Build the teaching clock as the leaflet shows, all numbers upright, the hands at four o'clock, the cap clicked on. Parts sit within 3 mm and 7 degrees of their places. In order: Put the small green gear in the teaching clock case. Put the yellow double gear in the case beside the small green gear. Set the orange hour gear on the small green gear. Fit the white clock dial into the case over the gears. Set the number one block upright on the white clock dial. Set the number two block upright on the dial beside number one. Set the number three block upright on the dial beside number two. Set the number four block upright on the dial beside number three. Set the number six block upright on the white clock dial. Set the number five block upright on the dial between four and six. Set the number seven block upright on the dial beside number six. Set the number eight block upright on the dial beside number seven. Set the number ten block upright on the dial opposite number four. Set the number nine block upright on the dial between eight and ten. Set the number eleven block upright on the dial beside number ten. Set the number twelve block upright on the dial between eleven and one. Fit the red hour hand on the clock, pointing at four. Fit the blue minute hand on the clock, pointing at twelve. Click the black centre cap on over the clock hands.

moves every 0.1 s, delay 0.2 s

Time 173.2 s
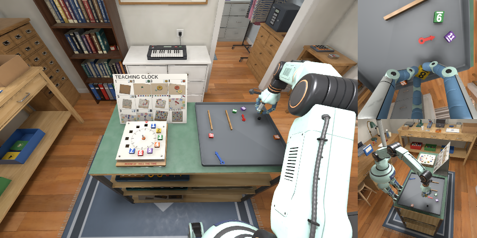C550 R614648387500600500577500564016t500494645i519510646m482510646e580553311 E500550

R440500485500476501500
R441500485500476502500
R441500485499476502500
R441500485499477501500
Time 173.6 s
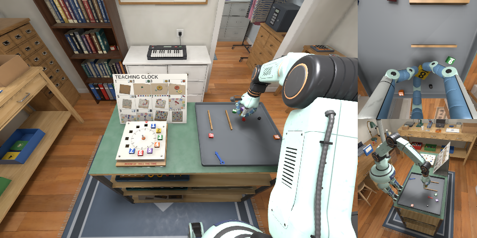C550 R584648379500600500544500590016t500494645i519510646m482510646e567541306 E500550

R439500485500476501500
R440500485500476502500
R441500485500476502500
R441500485500477501500
